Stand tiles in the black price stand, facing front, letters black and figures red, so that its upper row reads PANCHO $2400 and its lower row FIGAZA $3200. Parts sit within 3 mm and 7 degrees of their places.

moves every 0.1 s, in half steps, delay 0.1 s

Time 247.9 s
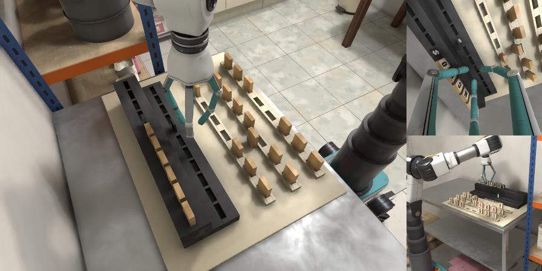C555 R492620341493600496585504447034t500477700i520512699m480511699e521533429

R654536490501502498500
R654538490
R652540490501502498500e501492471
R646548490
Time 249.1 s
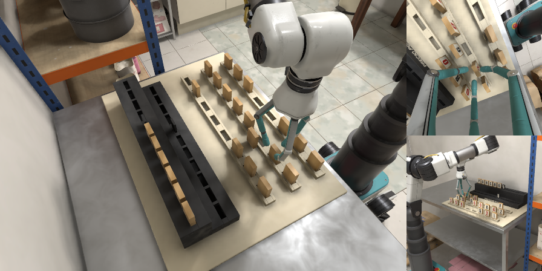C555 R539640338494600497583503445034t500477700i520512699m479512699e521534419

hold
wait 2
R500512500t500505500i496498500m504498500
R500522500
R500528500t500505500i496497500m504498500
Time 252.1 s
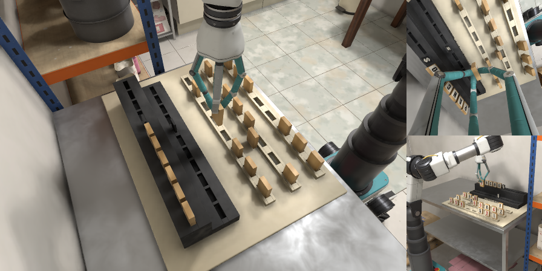C555 R500611348494600496584503445006t500493698i514508700m495500698e524529437

R368434538i481487492e502494501
R368432538
R368434538
R368450538499498502500
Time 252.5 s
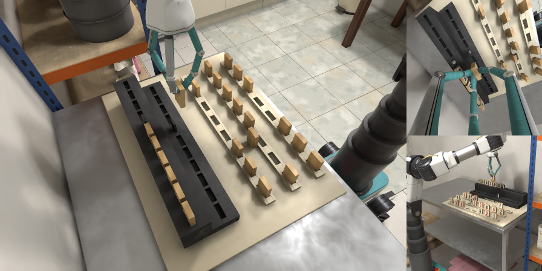C555 R479602355494600496584503446006t500493698i514507700m496500698e524528438

R373474537m515497495
R389520534
R410564526
R438600518
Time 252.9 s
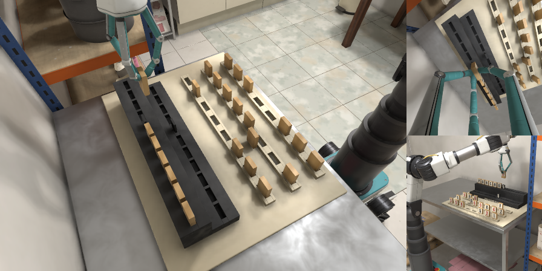C555 R460599360495600495585502447006t500493698i514507700m496500699e523530433

R461618511
R481612507
R494592505
R502558501
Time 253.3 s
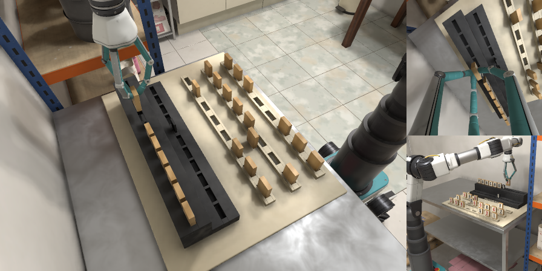C555 R453616362494600496585503447006t500493698i514507700m496500699e520538431

hold
hold
R503500499
hold
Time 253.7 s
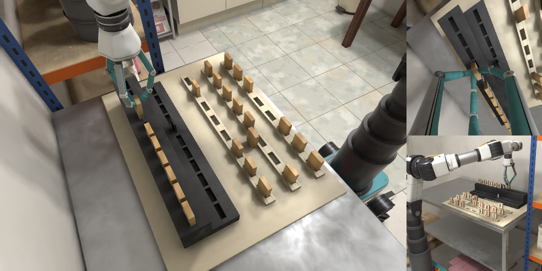C555 R453622363494600496585503447006t500493698i514507700m496500699e519542431

hold
Rm515498495
R504502499501500498500
R504506499501500496500
R504510499
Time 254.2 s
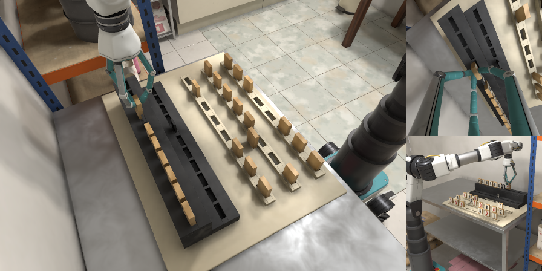C555 R453622363494600496585503447006t500493698i514507700m496501699e519542431

R503512499503500497500
R504512499
R504512499
R504512499500500500500
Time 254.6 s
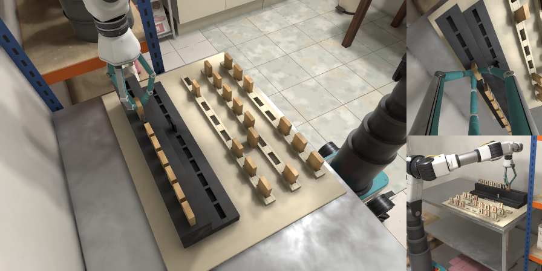C555 R453624363496600497585502447006t500493698i514508700m496501699e519543430

R503512499
R503512499
hold
hold
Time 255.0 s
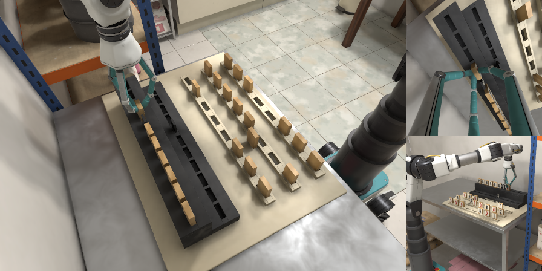C555 R453627363496600497585502447006t500493698i514507700m496501699e519544429

Ri480487491m514499495
hold
hold
Rt500506498i489493496m508499498
R503500499t500501500i499499500m501500500
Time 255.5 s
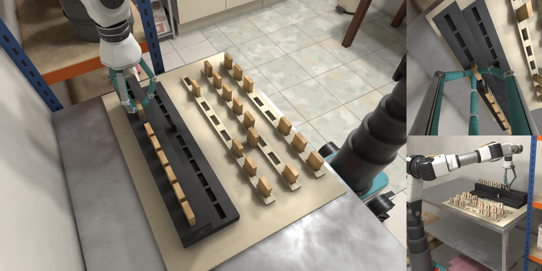C555 R453627363496600497585502447006t500493698i515507700m496501699e519544429

Rt500499500i501500500m499500500
Rt500498500i501500500m499501500
R503498499t500498500i501501500m498501500
R503492499t500498500i501501500m498502500
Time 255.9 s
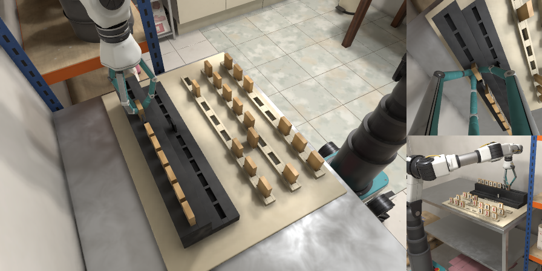C555 R453627362496600497585502447010t500491698i517509700m494502699e519545429

R504470501t500491500i506504499m490507500
R508448502t500488501i507505499m487509500
R522432515t500490501i504503499e508464521
R540430532t500495501i499500500
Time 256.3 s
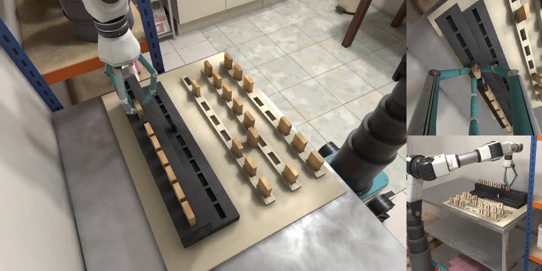C555 R453623363496600497585502447032t500480699i523513699m483509699e519543429

R567452555i497498500
R585478575500502500500
R601508586
R606528590500502500500
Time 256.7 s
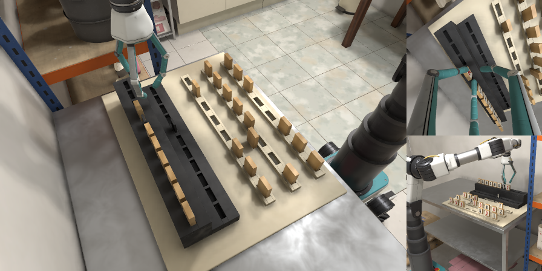C555 R463616371495600497584502446034t500477699i521512699m480511699e522537440

R608538591
R608542591500502500500
R608542589e551526617
R608544589500502500500e557526612
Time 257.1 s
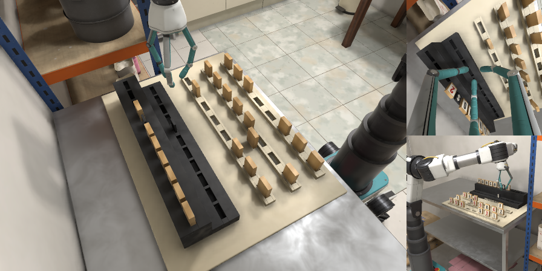C555 R478622385494600496584503445034t500477699i520511699m480511699e528539461

R608546589
R606548588
R600552582502502501500
R588554572
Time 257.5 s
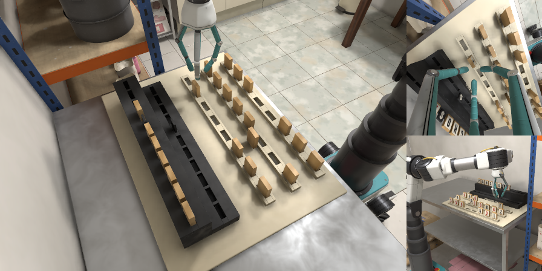C555 R494630398494600496583503445034t500477699i520511699m480511699e538543478

R565554552
R542552532
R520536515
R511520506
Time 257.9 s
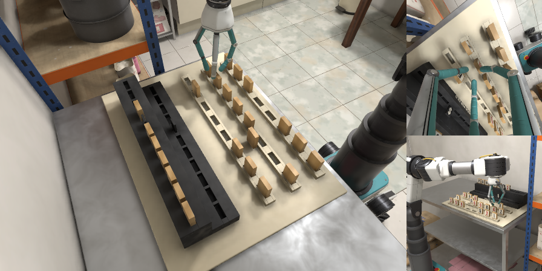C555 R504638406493600497583504444034t500477699i520511699m480511699e545549488

hold
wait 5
R501496498
hold
hold
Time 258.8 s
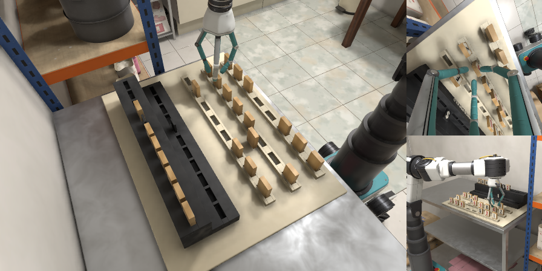C555 R505640407494600497583504444034t500477699i520511699m480511699e546550488

hold
R503498499
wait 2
R503510499t500504500i496498500m504498500
R503522499500502500500
R503526499t500504500i496498500m504498500
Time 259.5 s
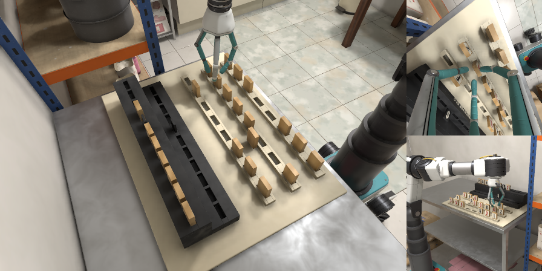C555 R504640407494600497583504444032t500478699i519511699m481511699e545550488

R503522499t500504500i496498500m504498500
Rt500504500i496498500m504498500
R503504499t500504500i496498500m504498500
R501500498t500504500i496498500m504498500
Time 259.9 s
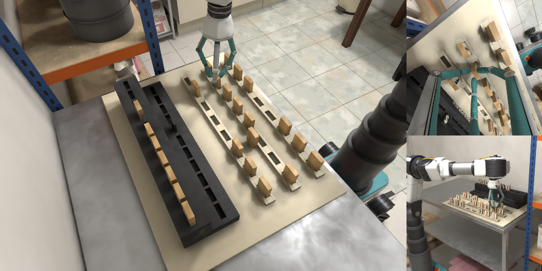C555 R504644407494600497583504444019t500484699i514508699m486508699e545551488

Rt500504500i501500500m504498500
R499498497t500505500m500501500
Rt500505500
R501498498t500505500m498501500
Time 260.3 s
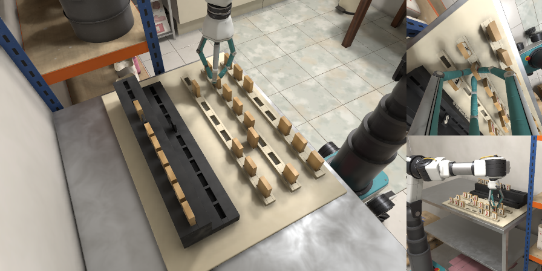C555 R504644407494600497583504444015t500489699i515509700m489506699e545551487

Rt500505500
R503496499t500506500
R503488499t500503499i496498499m503498499
R501468498t500507496i489494496m510495496e505492504
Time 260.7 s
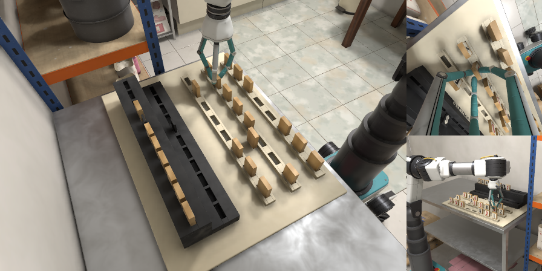C555 R504644407494600497583504444014t500494700i517509700m488507699e545551487

R495444494t500511494i482489493m515491494e505486504
R478420483t500512495i482488493m514492495e496472492
R459404470t500510496i482488493
R435400454i483487493
